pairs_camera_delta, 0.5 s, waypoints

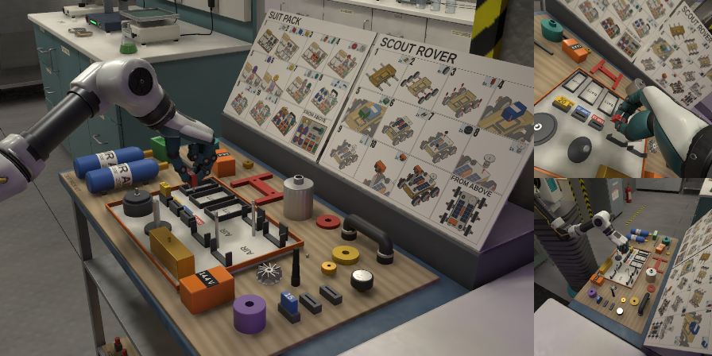R -139 -8 1042, 0 90 44, 83 -25 50, 6, tips 15 37 124, 24 59 125, 6 58 125, -10 42 56, -22 42 51. Base. Camera 535, 0 -91 -42

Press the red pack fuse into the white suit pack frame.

position x=-13 y=+38 z=+35 rotation rx=+0.2 ry=-0.2 rz=-0.1 grip=-6 thumb thumb_x=+3 thumb_y=+27 thumb_z=-12 index index_x=-3 index_y=-14 index_z=-6 middle middle_x=-1 middle_y=-13 middle_z=-7 ring ring_x=+0 ring_y=+1 ring_z=+0 little little_x=+1 little_y=-1 little_z=+1 | base forward=+0 left=+0 turn_left=+0.0
